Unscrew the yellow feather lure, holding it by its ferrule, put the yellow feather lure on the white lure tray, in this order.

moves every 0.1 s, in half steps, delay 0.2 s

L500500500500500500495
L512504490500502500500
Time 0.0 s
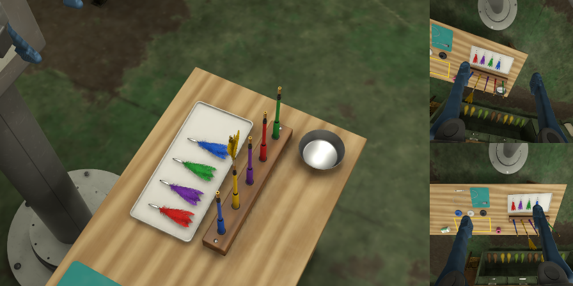C561 R410691381500600500533500594124e363659320 L436689441500600500532500595124e453656516

L529512472500504500490
L555522449500506500500
L576532429500508500486
L590538416500508500500
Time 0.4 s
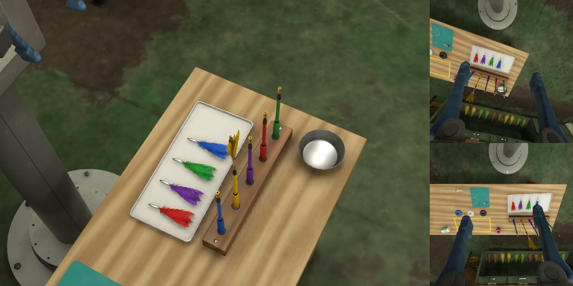C561 R410691381500600500533500594124e363659320 L438690439500600500534500594117e454656515

L597544408500508500495
L599548408500508498500
L599554408500508498495
L597558408498508498500
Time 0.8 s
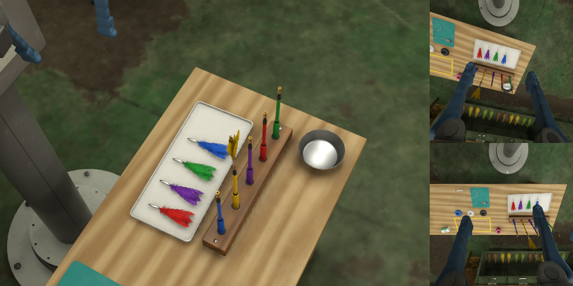C561 R410691381500600500533500594124e363659320 L452696426499600500538500593105e458657506

L597560410498508498495
L595566411498508498500
L593570413497508496495
L590576416499508496500
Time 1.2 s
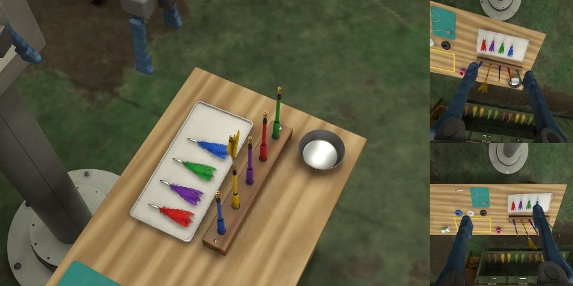C561 R410691381500600500533500594124e363659320 L468705411499600500542500591095e463661493

L587582420499508496495
L581590423500508498500
L576598429498508498495
L569608436498508498500
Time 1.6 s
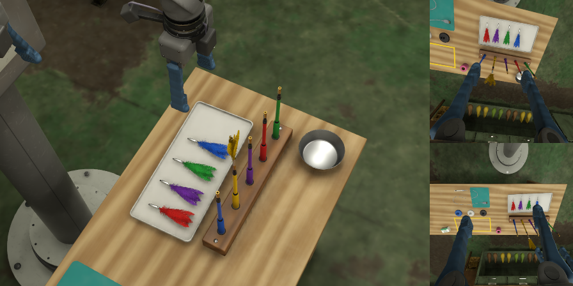C561 R410691381500600500533500594124e363659320 L482717398499600501546500589085e466667480

L563618443498508498495
L548620454498508498500
L536620465498508498495
L524606477498508498500
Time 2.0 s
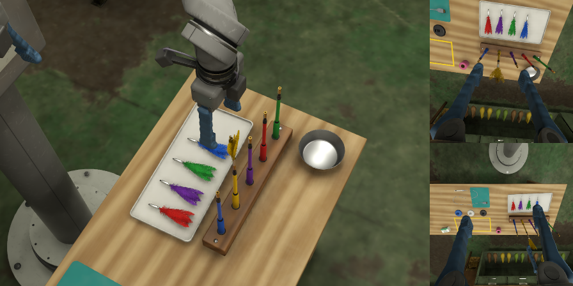C561 R410691381500600500533500594124e363659320 L493735388499600501550500587075e470676468

L514590487500508498500
L507562493500506498500
L502536498
hold
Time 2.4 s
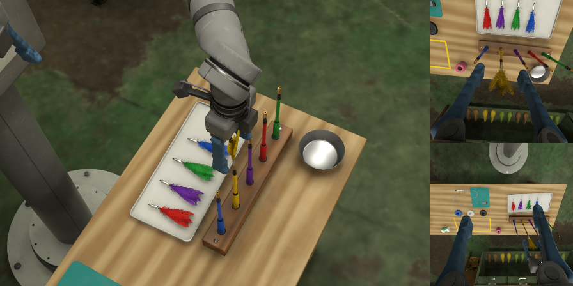C561 R410691381500600500533500594124e363659320 L497751384500600501553500585070e473686464

hold
hold
L500502500500500500475
L502518500
L504534501500500500460
